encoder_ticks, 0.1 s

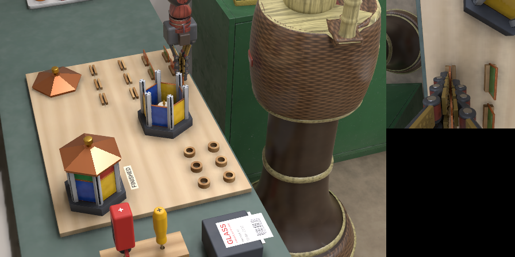R joints -7 13 46 108 0 12 -95, 429 53 968, 0 0 -100, 98 22 0, 2. Torso joints 415. Base. Camera 564 1667 2111, -8 -76 -65, -99 11 0
1964,2199,2573,3277,2053,2185,962,2,415,0,0,2048

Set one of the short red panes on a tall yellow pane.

1959,2153,2548,3303,2051,2229,957,0,415,0,0,2048
